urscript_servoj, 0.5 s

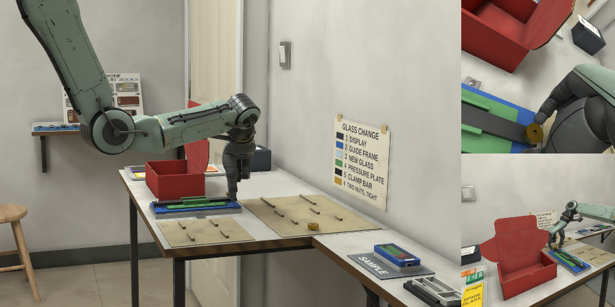R joints -14 16 84 32 -81 -61, 573 240 889, 0 0 -100, 26 96 0, 22, tips 19 28 149, 20 85 150, 8 52 89, -13 48 79. Torso joints 761. Camera 92 -1307 1288, 29 94 -18, 96 -29 1
servoj([-0.2399, 0.2857, 1.4608, 0.5567, -1.4203, -1.0568])
rq_move(206)
set_thumb([0.019, 0.028, 0.149])
set_index([0.020, 0.085, 0.150])
set_middle([0.008, 0.052, 0.089])
set_ring([-0.013, 0.048, 0.079])
set_torso([0.761])

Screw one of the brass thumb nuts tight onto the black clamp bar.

servoj([-0.2418, 0.5247, 1.0877, 0.6389, -1.7170, -1.6847])
rq_move(226)
set_thumb([0.019, 0.032, 0.148])
set_index([0.020, 0.081, 0.149])
set_ring([-0.013, 0.048, 0.080])
